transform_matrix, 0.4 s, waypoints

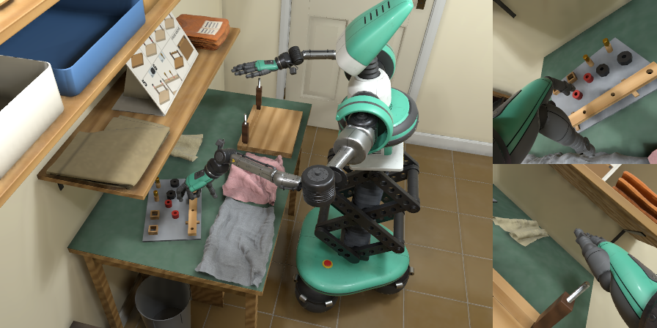R 531 -231 163, 44 17 -88, 83 30 48, 29, tips 56 104 75, 26 142 99, 4 153 102, -17 144 98, -39 121 88. L 573 406 92, 0 1 -100, -95 -30 0, 96, tips 15 12 123, 23 -106 124, 7 -106 126, -10 -40 66, -21 -39 60. Base. Camera 133 1469 1286, 18 -72 -67, -97 -25 0
right matrix: -0.343 0.828 0.444 0.531 0.939 0.296 0.173 -0.231 0.012 0.477 -0.879 0.163; gripper: 0.029; thumb: 0.056 0.104 0.075; index: 0.026 0.142 0.099; middle: 0.004 0.153 0.102; ring: -0.017 0.144 0.098; little: -0.039 0.121 0.088
left matrix: 0.300 -0.954 -0.004 0.573 -0.954 -0.300 0.006 0.406 -0.007 0.002 -1.000 0.092; gripper: 0.096; thumb: 0.015 0.012 0.123; index: 0.023 -0.106 0.124; middle: 0.007 -0.106 0.126; ring: -0.010 -0.040 0.066; little: -0.021 -0.039 0.060
base: 0.000 0.000 0.000

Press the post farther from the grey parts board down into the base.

right matrix: -0.334 0.830 0.446 0.532 0.942 0.292 0.162 -0.232 0.004 0.474 -0.880 0.131; gripper: 0.028; thumb: 0.056 0.103 0.075; index: 0.026 0.145 0.096; middle: 0.004 0.152 0.103; little: -0.040 0.123 0.085
left matrix: 0.298 -0.955 -0.004 0.573 -0.955 -0.298 0.005 0.406 -0.006 0.002 -1.000 0.092; index: 0.024 -0.105 0.125; middle: 0.006 -0.105 0.126
